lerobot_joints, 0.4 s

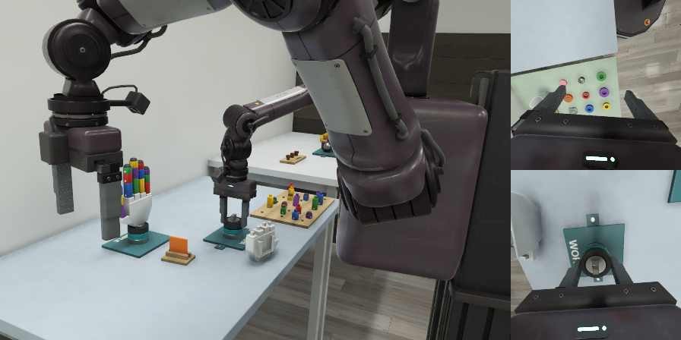R joints 121 55 -131 112 -70 11 -119, 441 -280 54, 0 0 -100, 99 -14 0, 53. L joints 160 43 -147 105 -81 43 -163, 444 310 270, 0 0 -100, -91 41 0, 110. Torso joints 625. Base. Camera 98 725 466, 27 -93 -24, -96 -29 5
{"right_j1.pos": 121.3, "right_j2.pos": 55.2, "right_j3.pos": -131.0, "right_j4.pos": 112.2, "right_j5.pos": -70.0, "right_j6.pos": 10.7, "right_j7.pos": -119.1, "right_grip.pos": 48, "left_j1.pos": 160.4, "left_j2.pos": 43.1, "left_j3.pos": -146.8, "left_j4.pos": 105.0, "left_j5.pos": -80.9, "left_j6.pos": 43.1, "left_j7.pos": -163.4, "left_grip.pos": 100, "t1.pos": 624.8, "forward.pos": 0.0, "left.pos": 0.0, "turn_left.pos": 0.0}

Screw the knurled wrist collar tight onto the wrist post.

{"right_j1.pos": 117.7, "right_j2.pos": 56.9, "right_j3.pos": -126.3, "right_j4.pos": 111.9, "right_j5.pos": -72.6, "right_j6.pos": 9.1, "right_j7.pos": -72.5, "right_grip.pos": 44, "left_j1.pos": 160.2, "left_j2.pos": 43.1, "left_j3.pos": -146.8, "left_j4.pos": 105.0, "left_j5.pos": -80.8, "left_j6.pos": 43.0, "left_j7.pos": -163.4, "left_grip.pos": 100, "t1.pos": 625.5, "forward.pos": 0.0, "left.pos": 0.0, "turn_left.pos": 0.0}
